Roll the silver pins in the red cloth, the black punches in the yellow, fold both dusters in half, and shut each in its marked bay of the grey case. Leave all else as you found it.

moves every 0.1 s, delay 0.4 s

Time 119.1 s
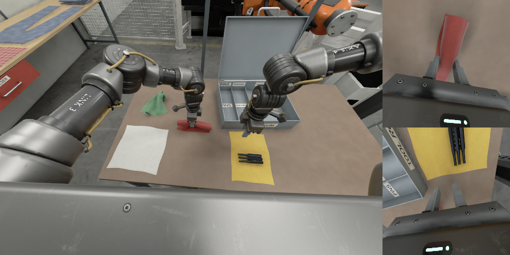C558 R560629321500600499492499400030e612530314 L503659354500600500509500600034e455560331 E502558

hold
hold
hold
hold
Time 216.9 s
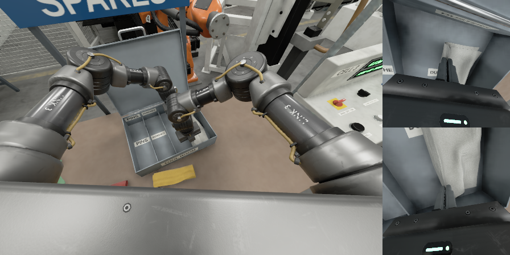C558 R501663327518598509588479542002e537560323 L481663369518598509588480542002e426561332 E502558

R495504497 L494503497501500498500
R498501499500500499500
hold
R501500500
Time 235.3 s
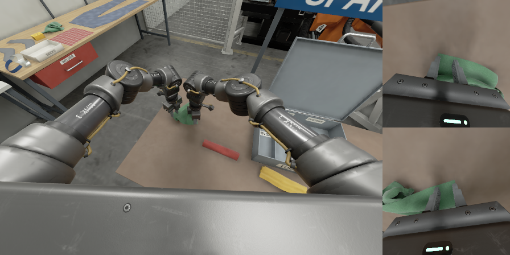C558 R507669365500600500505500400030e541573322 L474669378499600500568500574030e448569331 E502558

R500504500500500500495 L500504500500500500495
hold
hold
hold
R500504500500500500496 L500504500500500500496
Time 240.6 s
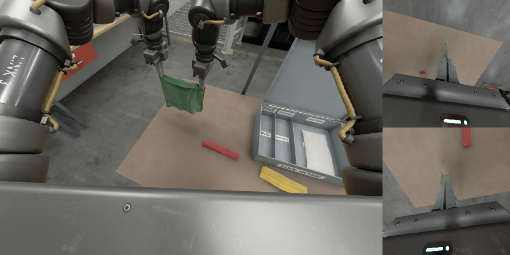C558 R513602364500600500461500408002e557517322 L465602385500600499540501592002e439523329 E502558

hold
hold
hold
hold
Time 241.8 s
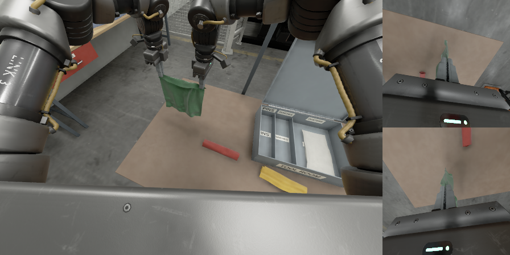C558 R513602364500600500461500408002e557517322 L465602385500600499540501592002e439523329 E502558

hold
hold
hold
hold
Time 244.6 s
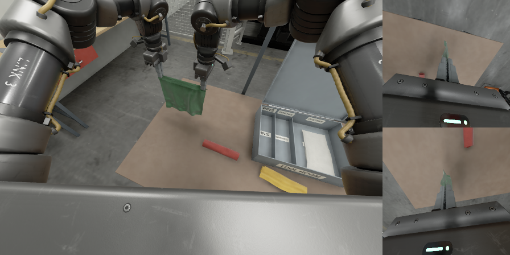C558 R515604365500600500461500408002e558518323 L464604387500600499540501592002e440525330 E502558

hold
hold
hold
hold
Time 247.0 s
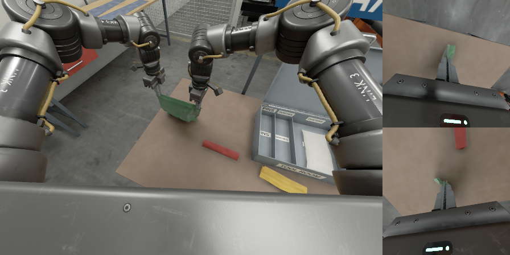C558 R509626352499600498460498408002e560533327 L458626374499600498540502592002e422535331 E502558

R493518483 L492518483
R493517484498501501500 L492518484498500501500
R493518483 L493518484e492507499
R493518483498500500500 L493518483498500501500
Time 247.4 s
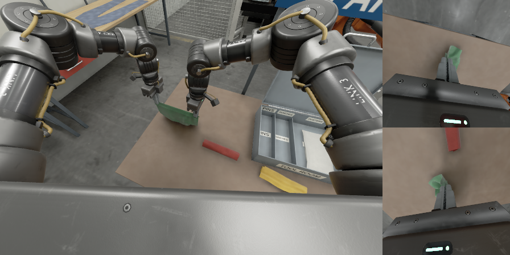C558 R506634345498600496460495408002e559537327 L455633367498600496540505592002e416539331 E502558

R493519483 L493518483
R493518483499500501500 L492518483499499500500
R492518483499500501500 L492517483498499500500
R493517482498500501500 L493517482498500501500
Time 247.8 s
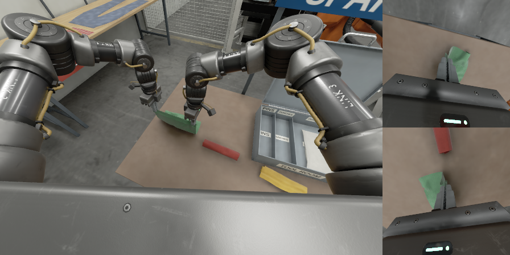C558 R503641338497600493460493409002e557543328 L452641360497600494540507591002e413543330 E502558

R493517482498500501500 L492517482498500501500
R493516482497500501500 L492517482498500501500
R492516481497500501500 L492515481497500501500
R492516480497500501500 L491515481497500502500
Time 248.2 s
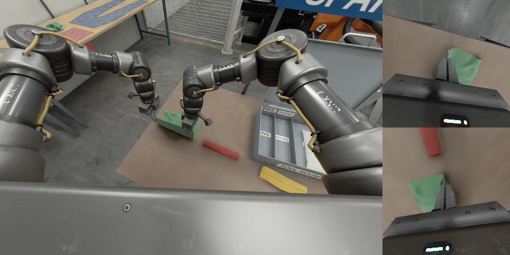C558 R500649331496600492460491409002e555550328 L449649353496600491540509591002e409548329 E502558

R492515480498500501500 L491515480497500502500
R492514480498500501500e493512498 L492515480497500501500
R491513479497500502500e494511498 L491514479497500501500
R491512478496500502500 L490512478497500501500
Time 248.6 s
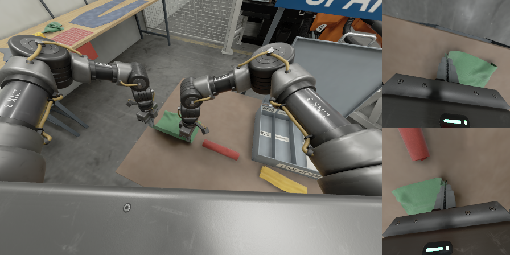C558 R496656323495599488460487409002e553557327 L445656345495599488539513591002e405552328 E502558

R490509478496500502500 L490509478496500502500
R490508477496500502500 L491508477495500502500e496505498
R492511481496500502500 L492511481496500502500e499506499
R495514486497500501500 L494514487
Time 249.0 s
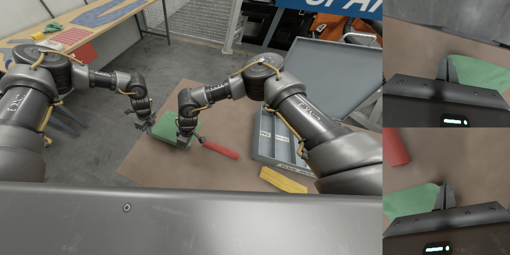C558 R493662315493598484461482410002e551562326 L441662337493598484539518590002e402557327 E502558

R497510493 L497510493499500501500
R499504498
hold
hold
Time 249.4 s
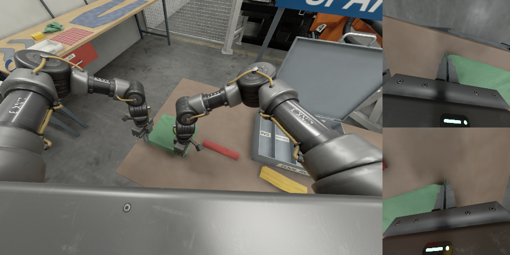C558 R489666307491597479461477411002e549568325 L438666329491597479539523589002e401560326 E502558

L500500500
hold
hold
R501500501 L500500501
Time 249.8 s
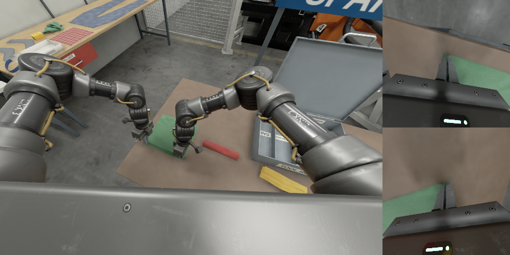C558 R489667306491597479461477411002e548569325 L438667328490597478539524589002e401560326 E502558

hold
hold
hold
R500500499502500499500 L500501499502500499500
R500500499505500498500 L500501499505500498500
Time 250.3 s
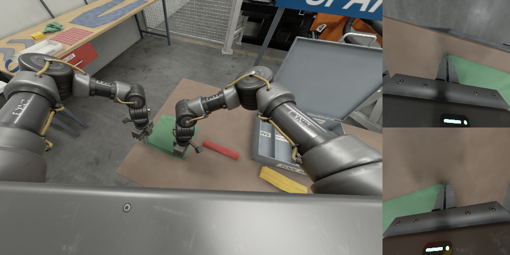C558 R489667306491597479461477411002e548569325 L438667328490597478539524589002e401561326 E502558

R499501498506500498500 L499501499506500497500
R499501498506500497500 L500501499507500497500
R500501498506500497500 L500501499507500497500
R500501499506500497500 L500501499506500497500
R500501499506500497500 L500501499506500497500
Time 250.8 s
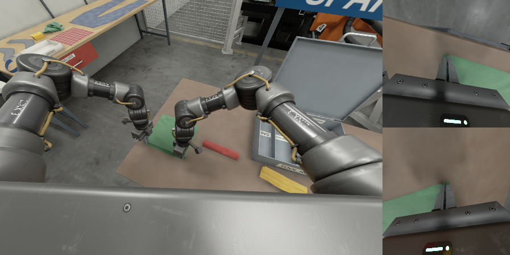C558 R489668306492598483461481410002e546568325 L438668328492598483539519590002e398561325 E502558

R500501499507500497500e491502497 L501501499506500497500
R500501499506500498500 L501501499506500497500
R500502499505500498500e495508497 L500502499505500498500
hold
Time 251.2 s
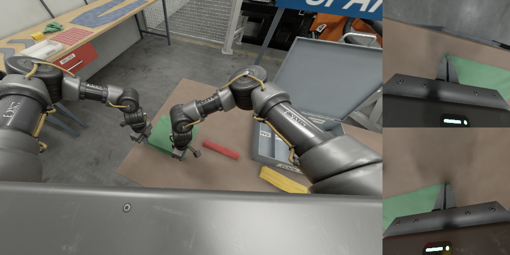C558 R489668306496600491460491409002e542568324 L438668328496600492540509591002e393561322 E502558

hold
hold
hold
hold
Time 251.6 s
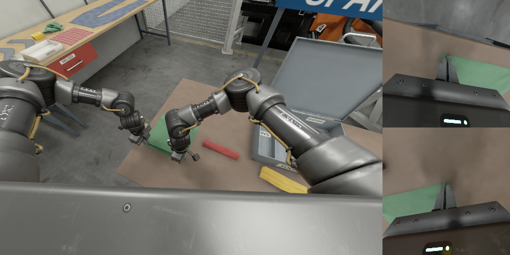C558 R489669305499600499460499408002e540570323 L438669328500600500540500592002e390562321 E502558

R500500499500500499510 L499500499500499500510
R500501497501500499512 L499500498501499500512
R499501496 L498501497
R498500496500500500515 L498501496500500500512
R498500497 L499500496
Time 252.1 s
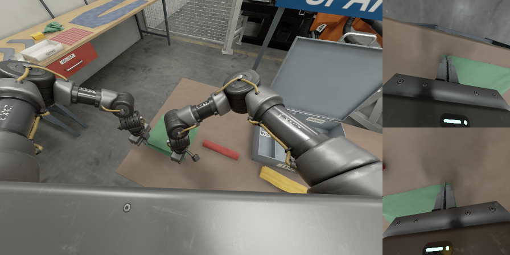C558 R489669305500600499460499408002e539570322 L438669327500600500540500592002e390562321 E502558

R499500497500500500506 L499500497500500500506
R499500497 L499500497
R499500496500500500506 L499500496500500500506
R498500496 L499500496
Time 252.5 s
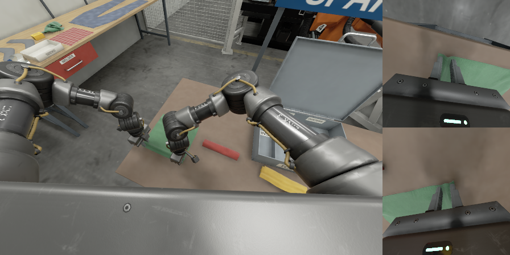C558 R488669304500600500460500408020e538571322 L437669326500600500539500592020e389562320 E502558

R499500497 L498500497
R499500498
R500500499
hold
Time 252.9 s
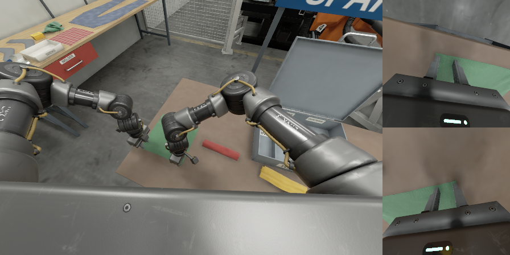C558 R488669303500600500460500408032e537571322 L437669325500600500539500592032e388562320 E502558

hold
R500495500 L500495500
R500489500 L500490500500501500500
R500487500 L500487499
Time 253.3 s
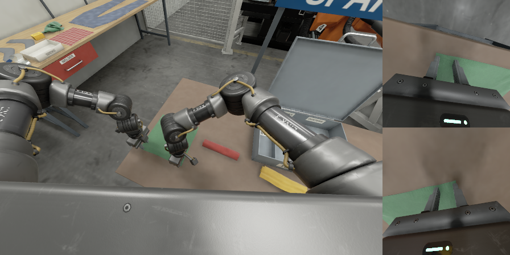C558 R487669302500600500460500408032e537571321 L436669324500600500539500592032e387562319 E502558

R500488500500498500500 L501488499
R501492502500492500500 L502492502
R501495505500485500500 L503496504
R501498506500482500500 L504499505
R501499506500482500500 L504499505e504497503
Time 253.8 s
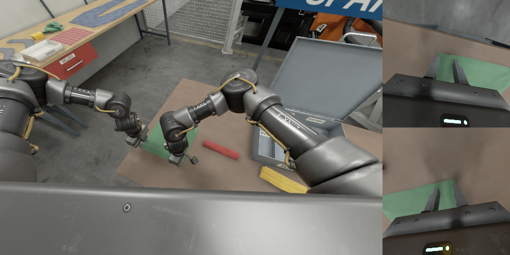C558 R487665302500600500460500408032e537568322 L436665324500600500540500592032e386559319 E502558

R502499506500482500500 L503499505e504496503
R502498506500481500500 L503499505e505497503
R501498506500481500500 L503499505
R501498506500481500500 L503499505500500500497
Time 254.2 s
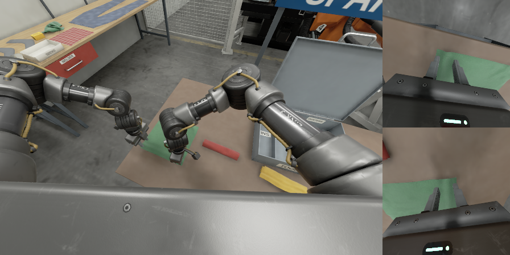C558 R487663304500600500481500402032e537565323 L437663326500600500540500592032e388558320 E502558

R502498505500482500500 L503499505
R502498506500482500500e505497502 L504498505
R501498506500481500500e505504501 L504498504
R501499506500481500500e506506501 L504499504
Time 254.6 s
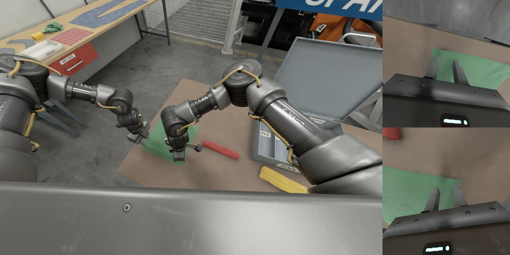C558 R488662306500600500508500400032e538562323 L438663328500600500540500592032e390558321 E502558

R501499505500481500500e504501501 L503499505
R502498506500482500500 L503499505
R501498506500482500500 L503499505
R501499505500482500500 L503499504
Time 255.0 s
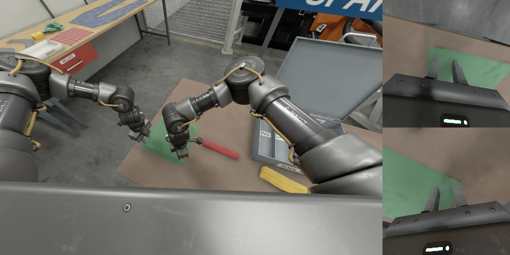C558 R489662309500600500535500406032e539563324 L440662330500600500540500592029e391557322 E502558

R501499505500482500500 L503499504
R502498506500481500500 L503499505
R502498506500481500500e503498501 L503499505
R501499506500482500500e505503501 L504499505
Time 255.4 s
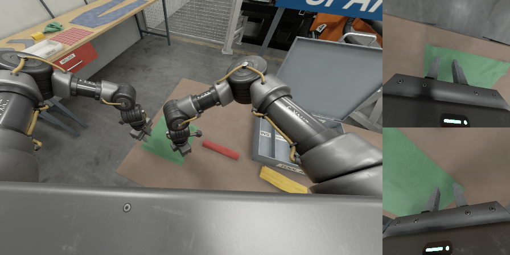C558 R489661311500600500559500419032e540561324 L441662332500600500540500592029e393557323 E502558

R501499506500482500500e505501501 L504499504
R502499506500481500500 L504499504
R502499505500481500500 L503499505
R501499505501482500500 L503499505
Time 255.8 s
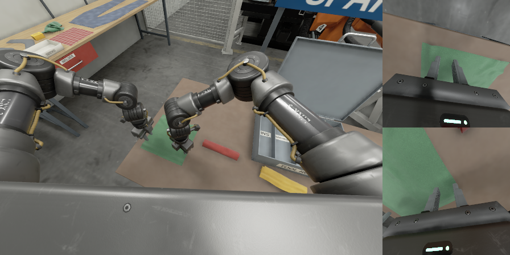C558 R490660314500600500579500438032e541560325 L442662334500600500540500592029e394557324 E502558

R500499505501482501500 L503499505
R501499506500482500500e503500501 L504499505
R502499506500481500500e505504501 L504499505
R501499506500481500500 L503499505
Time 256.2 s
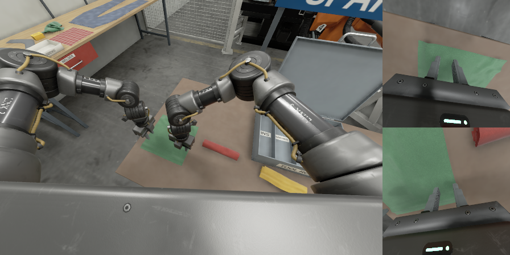C558 R490660316500600500592499462032e541558325 L444661336500600500540500592029e396556324 E502558

R501500505500482500500 L503498504
R501501504500482500500 L503499503
R501499505500482500500 L503499505
R501499506500482500500e501498500 L503499505
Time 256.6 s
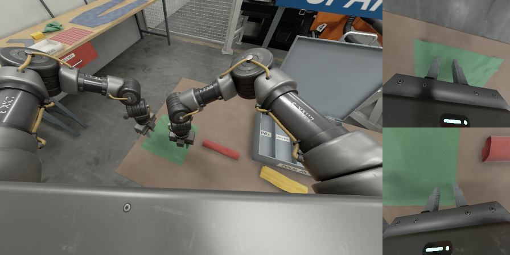C558 R491659319500600500599500488032e542558325 L445661338500600500540500592029e397556325 E502558

R501500506500481500500e503504500 L503499505
R501500506500481500497e503504501 L504499504
R502500505500482500500e500500501 L504500504
R502499505500482500500e499493500 L503499505
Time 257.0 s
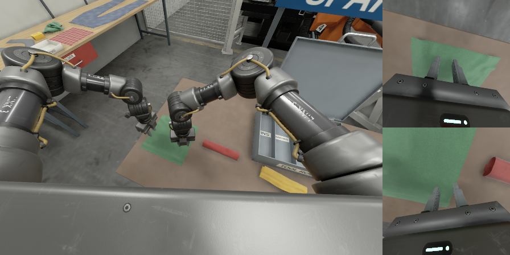C558 R491660321500600500599500515032e542557325 L447661340500600500540500592029e399556326 E502558

R501498506500482500500e499494500 L503497506
R501501505500481500500e502500500 L503500504
R501500505500481500500e503505501 L503499504
R501499506500482500500 L503498505
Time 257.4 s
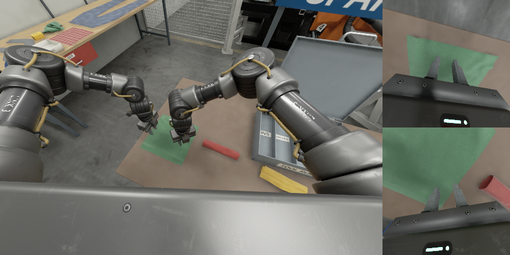C558 R492659323500600500591500542029e543556325 L448660342500600500540500592029e401555326 E502558

R501500505500482500500 L503499504
R501499505500483500500 L503498505
R501500503500489500500
L501500501
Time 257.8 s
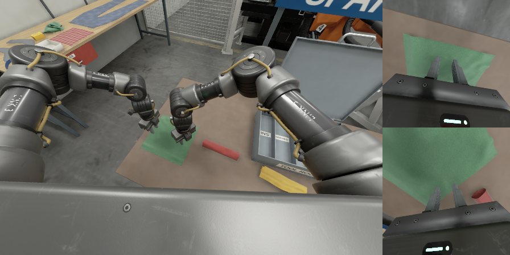C558 R492659326500600500576500565029e543556326 L449659344500600500540500592029e402555327 E502558

hold
hold
R501505501501493500500 L500505501
R501510501501486501500e500510500 L501510501
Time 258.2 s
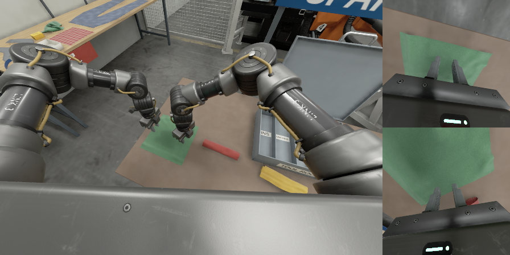C558 R492659327500600500562500579029e543555326 L450659345500600500540500592029e403555328 E502558

R501513502500483501500e503516500 L501513502
R502513502500484500500e504517499 L501514502
R502513502500489500500e501517499 L501513501
R500511500e502514498 L500511500
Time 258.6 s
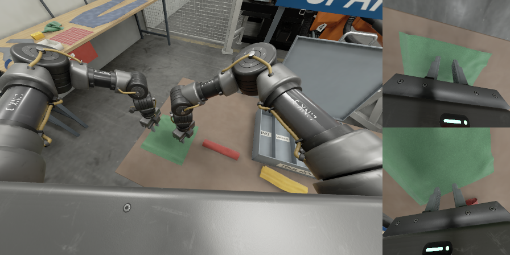C558 R493660328500600501556499583029e543556326 L450660346500600500540500592029e404556328 E502558

R500510499e501511499 L500509499
R500507500e499507499 L500506500
R500504500 L500504500
hold
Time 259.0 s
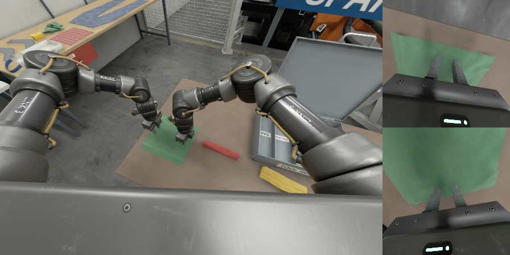C558 R493666328500600500540500592029e544564325 L451666346500600500540500592029e405561328 E502558

hold
hold
hold
hold
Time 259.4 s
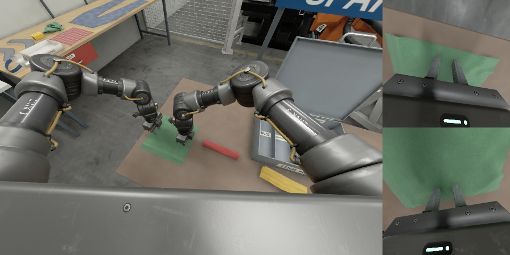C558 R493669328500600500540500592029e544566325 L451669346500600500540500592029e406562328 E502558

R500501500 L500501500
R500502500 L500502500
R500503500 L500503499
R500503500
R500504500 L500504500
hold
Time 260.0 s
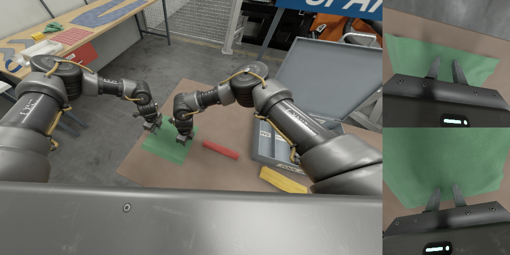C558 R493669328500600500540500592029e544566325 L451669347500600500540500592029e406562328 E502558

R500503500 L500503500
hold
R500503500500500500496 L500504500500500500496
hold
R500504500500500500496 L500503500
R500503500
hold
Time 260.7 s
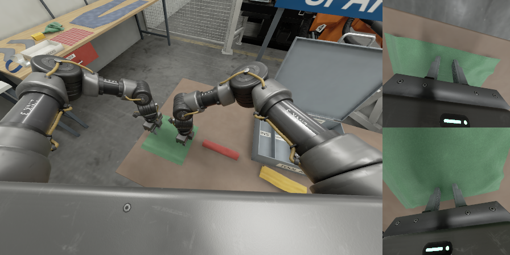C558 R493669329500600500540500592029e544566325 L451669347500600500540500592029e406562328 E502558

hold
R500503500500500500495 L500504500500500499496
hold
L500503500
hold
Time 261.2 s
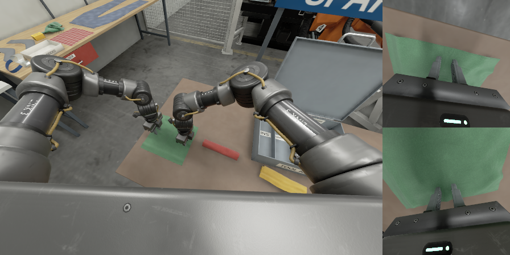C558 R493669329500600500540500592026e544566325 L451669347500600500540500592025e406562328 E502558

R501504500
L500504500
R501503501
hold
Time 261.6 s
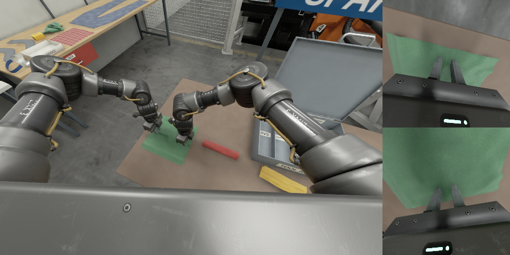C558 R493669329500600500540500592026e543566325 L451669347500600500540499592022e405563328 E502558

R501503501500500500496 L500503500499500500495
hold
R500504500
L500504500
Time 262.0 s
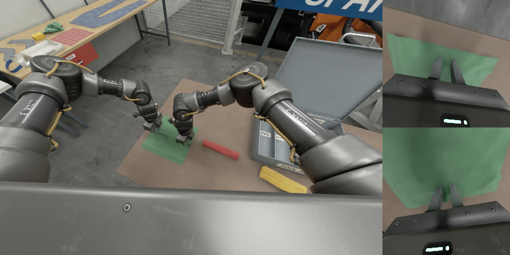C558 R493669329500600500540500592021e544566325 L451669347500600500540499592022e406563328 E502558

hold
R500503501
R501503501500500500496 L499503500500500500496
hold
